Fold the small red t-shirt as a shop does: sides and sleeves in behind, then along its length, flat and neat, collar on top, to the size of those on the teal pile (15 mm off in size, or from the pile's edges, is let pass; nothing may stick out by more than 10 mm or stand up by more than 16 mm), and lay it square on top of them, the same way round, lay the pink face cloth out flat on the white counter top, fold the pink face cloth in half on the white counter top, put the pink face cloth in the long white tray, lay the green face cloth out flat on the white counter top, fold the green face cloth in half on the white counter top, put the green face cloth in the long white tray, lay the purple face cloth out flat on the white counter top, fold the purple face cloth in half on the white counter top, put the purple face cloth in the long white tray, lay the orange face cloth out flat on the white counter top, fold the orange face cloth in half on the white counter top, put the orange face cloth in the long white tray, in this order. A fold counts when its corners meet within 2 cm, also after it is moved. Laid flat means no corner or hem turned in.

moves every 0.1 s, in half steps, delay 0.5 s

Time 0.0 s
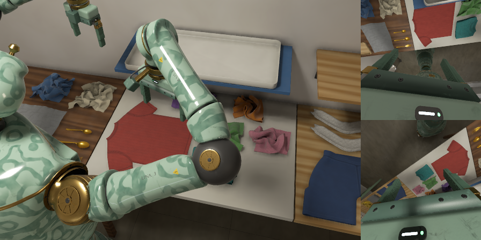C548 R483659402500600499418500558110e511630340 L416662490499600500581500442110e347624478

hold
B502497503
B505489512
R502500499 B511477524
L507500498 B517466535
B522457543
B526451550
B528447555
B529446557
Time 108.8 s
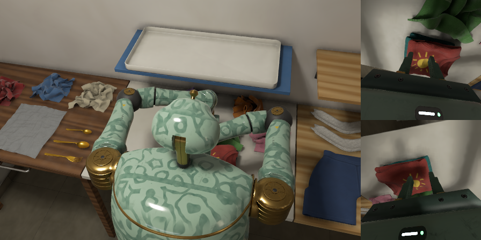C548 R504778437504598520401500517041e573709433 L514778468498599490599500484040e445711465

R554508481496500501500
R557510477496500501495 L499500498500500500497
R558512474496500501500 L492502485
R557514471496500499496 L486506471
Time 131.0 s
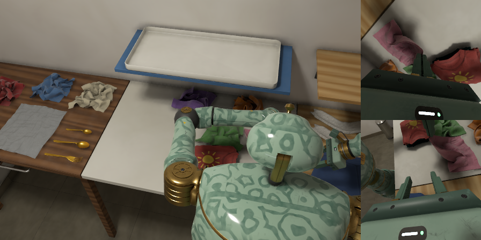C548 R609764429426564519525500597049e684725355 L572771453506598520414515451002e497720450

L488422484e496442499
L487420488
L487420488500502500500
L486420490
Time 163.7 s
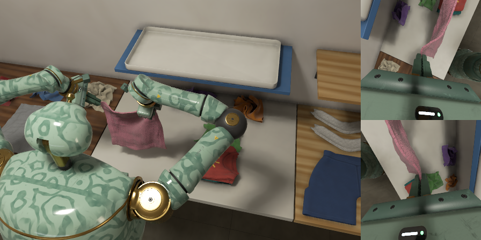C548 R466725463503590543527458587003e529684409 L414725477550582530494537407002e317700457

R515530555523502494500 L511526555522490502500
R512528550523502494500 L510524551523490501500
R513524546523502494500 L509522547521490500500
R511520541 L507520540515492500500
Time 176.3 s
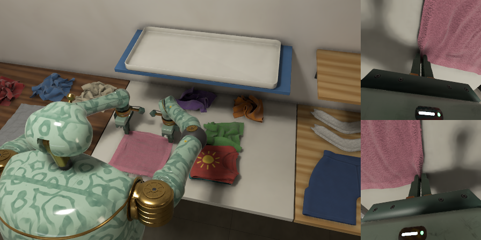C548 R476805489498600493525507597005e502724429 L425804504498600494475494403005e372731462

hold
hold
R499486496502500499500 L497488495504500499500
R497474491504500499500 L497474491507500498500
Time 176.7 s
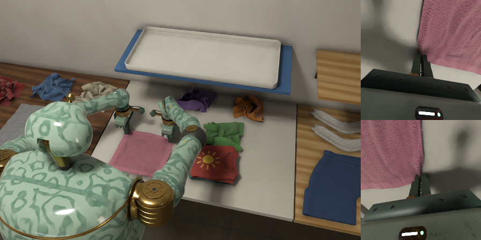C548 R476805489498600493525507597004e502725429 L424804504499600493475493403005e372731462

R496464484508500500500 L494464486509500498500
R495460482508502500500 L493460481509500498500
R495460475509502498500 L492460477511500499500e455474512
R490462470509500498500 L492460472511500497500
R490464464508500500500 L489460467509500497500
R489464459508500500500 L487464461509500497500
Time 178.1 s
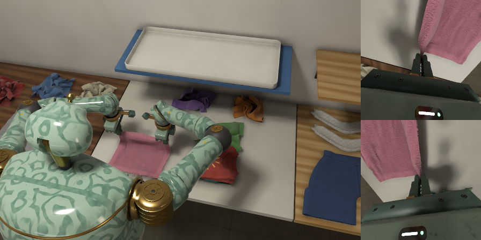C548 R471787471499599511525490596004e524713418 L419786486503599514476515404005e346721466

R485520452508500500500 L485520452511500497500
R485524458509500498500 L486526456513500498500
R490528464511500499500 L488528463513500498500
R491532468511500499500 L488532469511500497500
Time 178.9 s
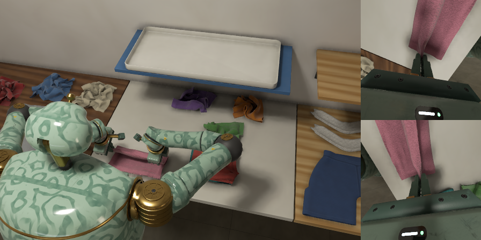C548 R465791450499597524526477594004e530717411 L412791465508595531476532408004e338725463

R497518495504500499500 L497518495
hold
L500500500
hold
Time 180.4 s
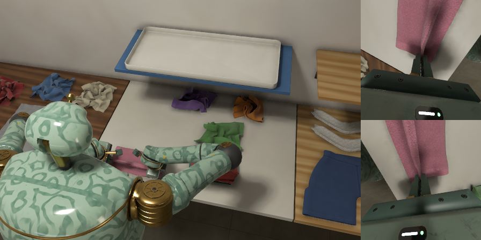C548 R463801445500595532526469592004e530725409 L410800460510592539477540411004e337733460

R495496482482500499500 L494496484477500506500
R494496479479498500500 L494496479473500507500
R492496477479498500500 L495496475473500507500
R493494475482500499500 L493496473475500505500
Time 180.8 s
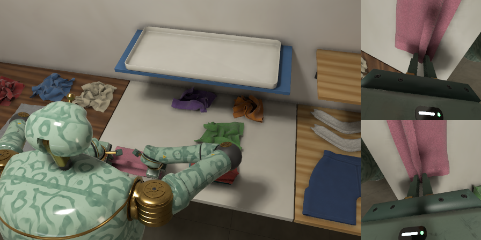C548 R463801443500596529526473593022e530724409 L410800458509593535477537410022e337733460

R493492473484500499500 L493492473479500506500
R495482475485500500500 L494482477482500505500
R495472482487500500500 L497470482484502504500
R497464495 L498464493
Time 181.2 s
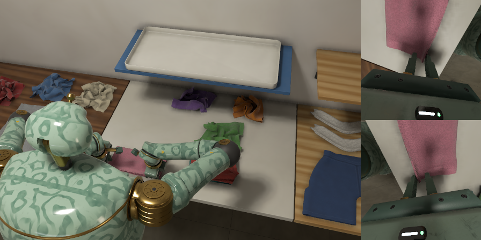C548 R462800439500599515525485596022e528723411 L409800454505598519476519405022e337730461

R500464506498498499508 L501464504496500501508
R504472516498500499500 L504472516
R507484525498500499517 L507484525498500501514
R509490540498500501500 L513492539498500501500
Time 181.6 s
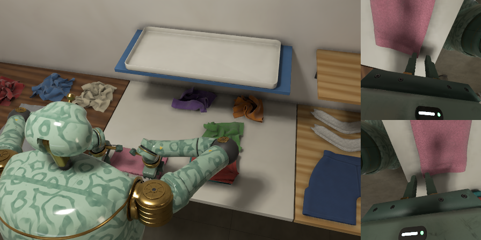C548 R461796435501600505525495597022e527721413 L408796450501600505475505403022e337727462

R512494558498500501504 L519494554498500501504
R516498574498500501500 L525498570
R518502585 L528504581498500499500
R517506589498500499500 L527508583498500499500
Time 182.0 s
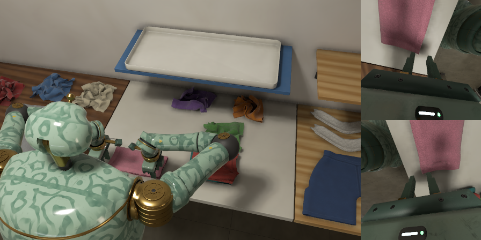C548 R462791438501600503525497597041e528717414 L408790453501600503475503403041e337723464

R515506582 L526510574498500499500
R510504551500500500500 L515506546
L506502516
L500500500502500501500
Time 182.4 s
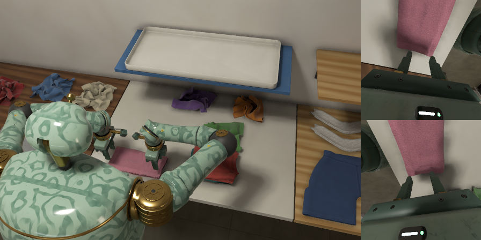C548 R465791452500600501525499597045e525715416 L413790467500600501475501403045e342722465

hold
hold
R500500500
R501506498498500501491 L502506501498500499491
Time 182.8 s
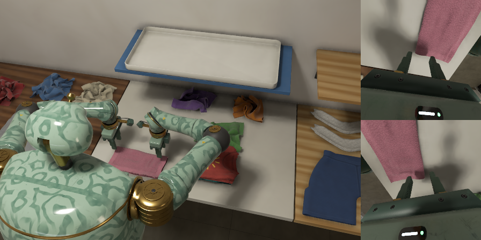C548 R467792464500600500525500597045e521716420 L417792477500600499475500403045e346724465

R505520497496500501500 L504518501496500501500
R507532498493500502500 L503530503493500502500
R507538498493500502500 L503536503493500502500
R505538497491500503500 L503534503491500502500
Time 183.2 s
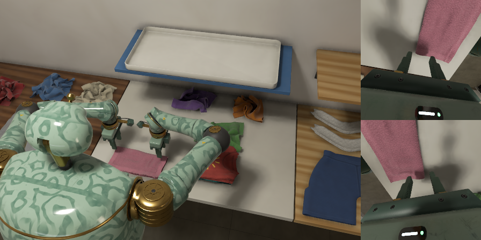C548 R467792464500600500525500597045e521716420 L417792477500600500475500403045e346724465

R506534495491500503500 L502532501491500503500
R505528497491500502500 L501526502491500502500
R502522499493500502500 L500522500493500502500
R500514500496500501500 L500514500496500501500
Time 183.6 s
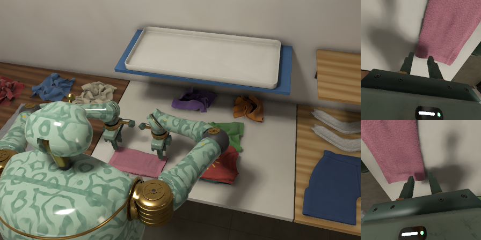C548 R468798464499600496525504597036e520719420 L418797478499600496475496403036e349727465

hold
hold
R500502500500500500500
hold
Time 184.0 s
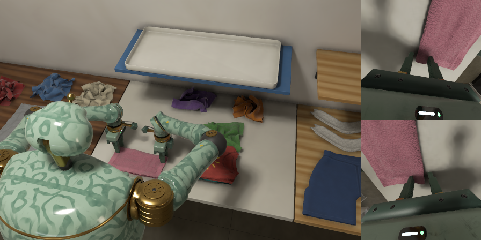C548 R469804463497599489525511596036e518723420 L418803478497599489475489404036e352730464

hold
R499502498498500501500 L499500498498500501500
R497502495495500503493 L499500496493500502493
R498502493493500502500 L498502493493500502500
R498502493493500502493 L498500493493500502493
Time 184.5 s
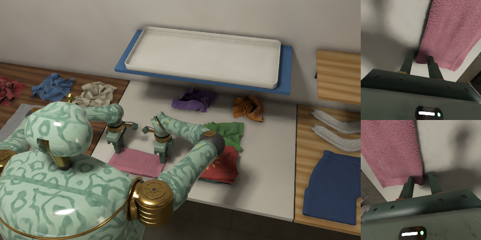C548 R469805463497599488525512596036e517723421 L418804478497599488475488404036e353731464

R498502493491500502500 L498500493493500502500
R500502494493500502490 L499500496491500502490
R498500493493500502500 L499502496491500502490
R498502493491500502495 L497502495493500502496
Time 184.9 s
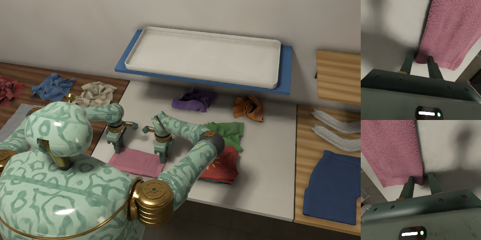C548 R469805463496599485524515596029e517723421 L418804478496599485475485404029e354731464

R498502493491500502500 L498500493493500502500
R498502491493500502494 L498500493493500502496
R498502491493500502494 L498500493491500502500
R498504491491500502500 L497502495493500502500
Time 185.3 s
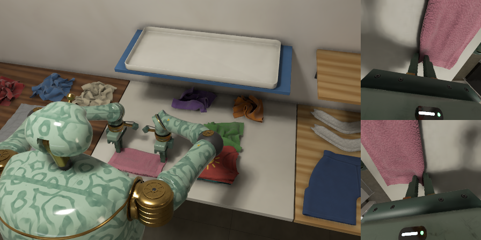C548 R468804462494598480524521595014e516723422 L418804477495598480475479405014e355731464

hold
L499500498
L499500498499500502509
L499502498499500502490
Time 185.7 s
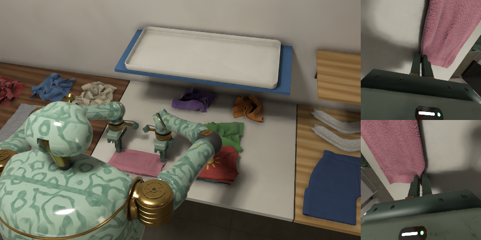C548 R468804461493597475524526594007e514723422 L417804476494596475476474407006e356731464

hold
hold
hold
hold
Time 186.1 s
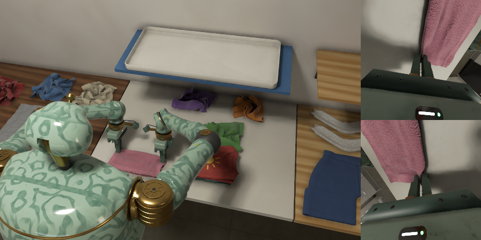C548 R468804460492596472524529593007e514724423 L417803475493596472476471407006e357731464

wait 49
R500490494505500497500 L499488498505500497500
R498474491509500497500 L498472493511500497500
R498462491514500496500 L497460491514498496500
R498454491516500496490 L497454491516498496500
R500448492516500494500 L498446493516500496500
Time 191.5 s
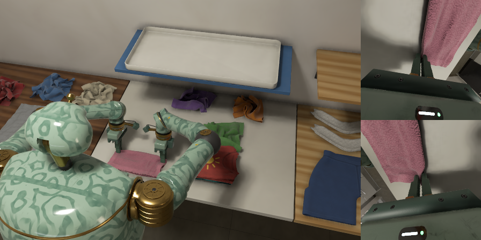C548 R468804460492596472524529593007e514724423 L417804475492596472476471407005e357731464

R500440494516500494500 L498440493516500496500
R497432495518500495500e525466485 L498432493518500495500
R499426496520500496500 L498426493520500496500
R499420496520500496500 L499418496520500496500
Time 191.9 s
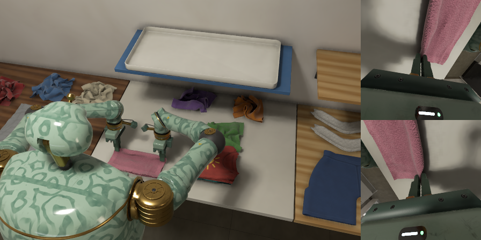C548 R468797459495598481524520595005e519719421 L417797474495598481476480405005e351727465

R501412498521500494500 L499412498520500496500
R500406500521500494500 L500406500523500494500
R501400502523500494500 L500400500523500494500
R503396505523500494500 L501394502523500494500
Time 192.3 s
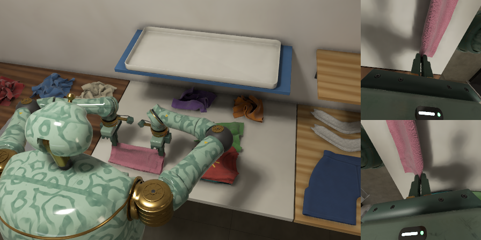C548 R468784458498600494525507597005e524712417 L416783472499600494475493403005e346718466

R502392507523500492500 L503390505523500494500
R503390511523500492500 L502388509525500495500
R502386515523500494500 L503388511525500495500
R504388516523500494500 L504388516523500494500
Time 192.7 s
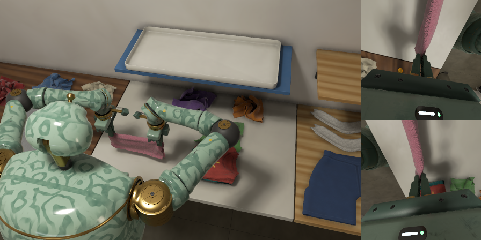C548 R468764458502600509525491596004e528700414 L416764472502600509475510404005e342705467

R505388518523500492500 L505388518523500494500
R508392523523500492500 L506390523523500494500e499446483
R507394527523500494500 L505394525525500495500e503454484
R508400529523500494500 L507400527525500495500
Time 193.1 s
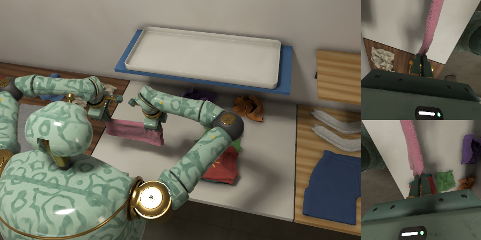C548 R468741461506596526524474594004e528687411 L417740474507596526476527407005e341689465

R508404529523500494500 L508404529523500494500
R507410531523500494500 L509410532521500494500
R509416534523500494500 L509418534521500494500
R508424536521500494500 L509426534520500496500
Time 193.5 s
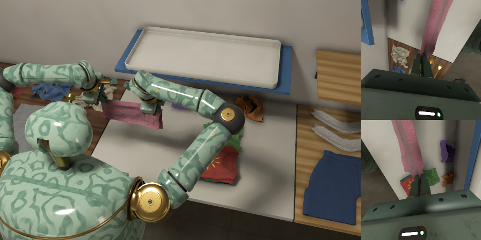C548 R470719466510591541522458588004e527675407 L418718479510591541477542412004e340677461

R510432536520500496500 L509432534520500496500
R511438534518500497500 L509438534518500495500
R509446534516500496500 L507444533518500495500
R507452533516500494500 L507452533516500496500
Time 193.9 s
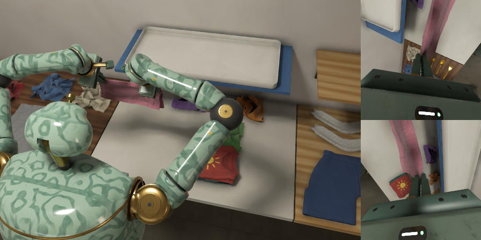C548 R471700473514583554520444581004e524667404 L420699486514583554479555419004e342670458

R508460529514500496500 L505462531514500496500
R506476516509502498500 L505478518509500497500
R503490505
R500498500502500499500 L500498500
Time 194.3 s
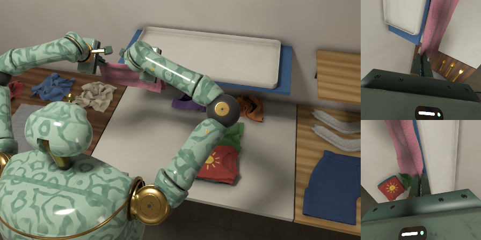C548 R473687480516576563519435573004e521662403 L422686493516575564481566427004e344667457

hold
hold
hold
L499498498502500501500
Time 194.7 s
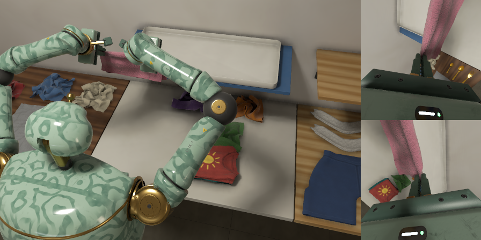C548 R475681485518571568518430569004e520661403 L423681498518571568482570431004e345667457

hold
hold
hold
hold
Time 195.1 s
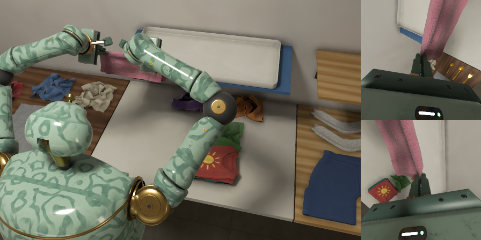C548 R475681485518571568517430569004e520661403 L423681498518571568482570431004e345667457

hold
hold
hold
hold
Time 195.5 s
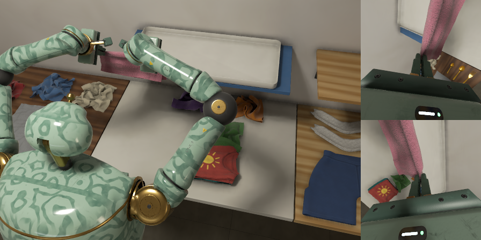C548 R475681485518571568517430569004e520661403 L423681498518571568482571432004e345667457

hold
hold
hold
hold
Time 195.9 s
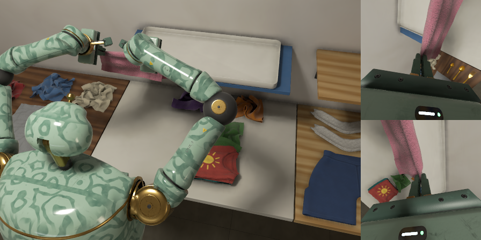C548 R475681485518571568518430569004e520661403 L423681498518571568482571432004e345667457

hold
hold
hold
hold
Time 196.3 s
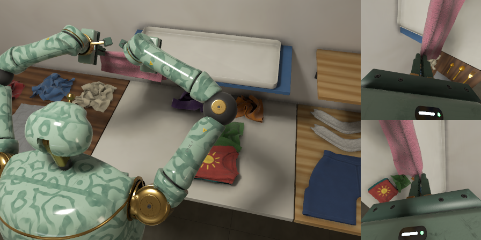C548 R475681485518571568517430569004e520661403 L423681498518571568482571432004e345667457

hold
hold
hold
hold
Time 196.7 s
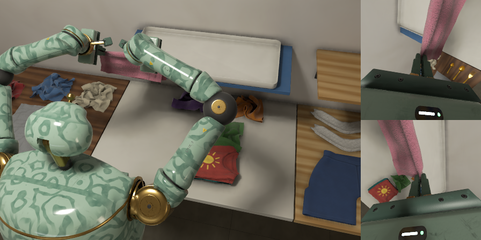C548 R475681485518571568517430569004e520661403 L423681498518571568482571432004e345667457

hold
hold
B502499500
B505498500
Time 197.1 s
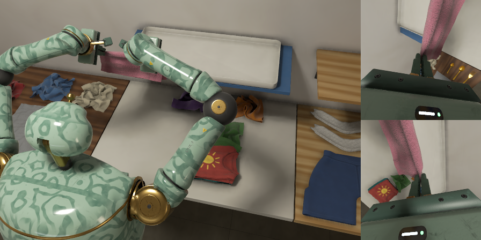C548 R475681485518571568517430569004e520661403 L423681498518571568482571432004e345667457

R500498500502500501500 B509496500
B513494500
R502500501 B516492501
L502500501 B518492501
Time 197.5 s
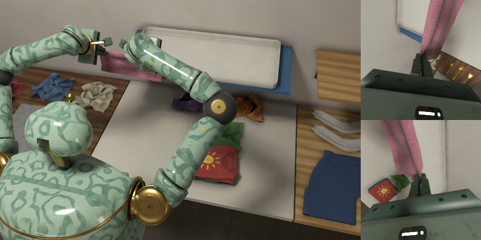C548 R475681485518571568517430569004e520661404 L423680498518571568482571432004e345667457

B520491501
B523490500
B525488500
B525488501
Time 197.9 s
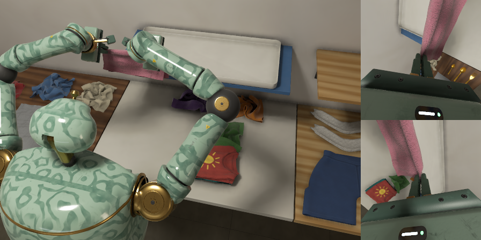C548 R478681489517571569518429568004e524661408 L426681502518571568482571432004e349667462

B525488501
B526488501
B525488500
B524489501
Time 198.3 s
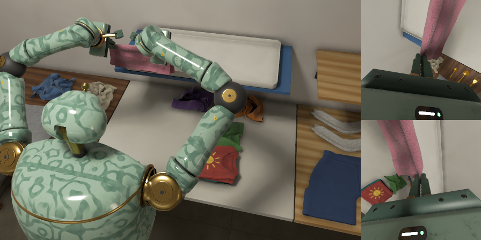C548 R484681497517571569518429568004e530661416 L432681510518571569482571432004e355667469

B522490501
B521491501
B518492500
B515493500
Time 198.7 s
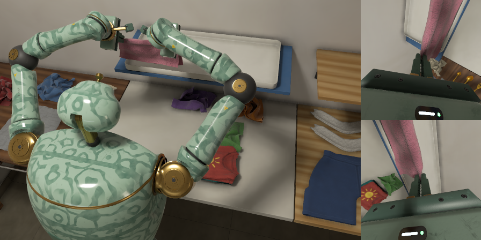C548 R491681506517571569517429569004e537661425 L440681519517571569482571432004e362667478

B511495500
B508496500
B505498500
hold
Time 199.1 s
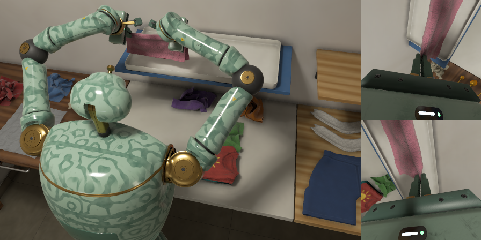C548 R497681514517571569517429569004e543661433 L446681526517571569483571431004e368667486

hold
hold
hold
hold
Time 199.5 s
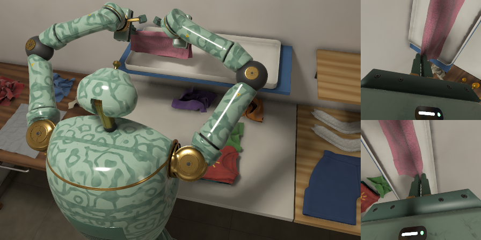C548 R500681517517571569517429569004e546661436 L448681530517571569483571431004e371667489

hold
hold
hold
hold
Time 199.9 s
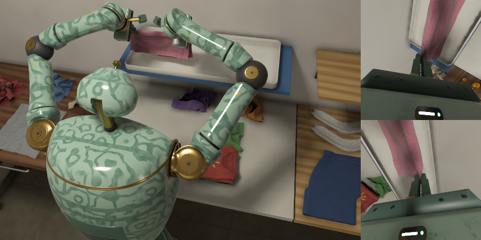C548 R500681517517571569517429569004e546661436 L448681530517571569483571432004e371667489

hold
hold
R500506494493500502500 L500504494494500500500
R500512487486500506500 L499512489485500502500
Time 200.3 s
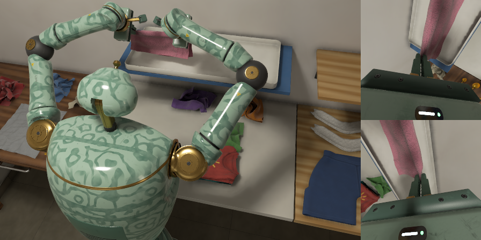C548 R500681517517571569517429569004e546661436 L448681530517571569483571431004e371667489

R498514485481500507500 L500516487480502503500
R498516485481500509500 L499516489478502504500
R498520487476500510500 L499520489472502502500
R498524487469500512500 L498524487468500503500
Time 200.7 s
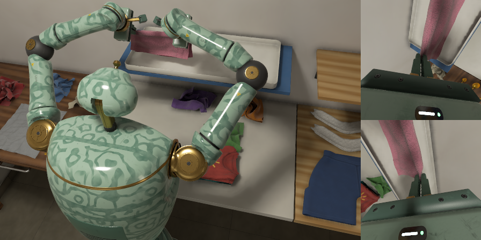C548 R500682517517572567518431570004e546661436 L448681529517572567483570430004e371667489

R497528491466500515500 L499528489465502504500
R498530493466498515500 L498530493463502504500
R499530496468498516500 L499532496464502502500
R499530498471498514500 L499530498468502503500
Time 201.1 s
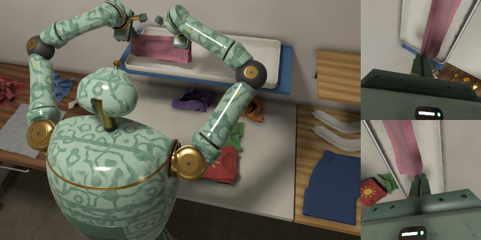C548 R500685514512582556522443579004e545662437 L448685527516582555481557420004e372667489

R500530500475498513500 L499528502472502502500
R501526504480498513500 L502528507475502499500
R504526514482498511500 L503526511480502498500
R505524518484498510500 L503524518482502497500
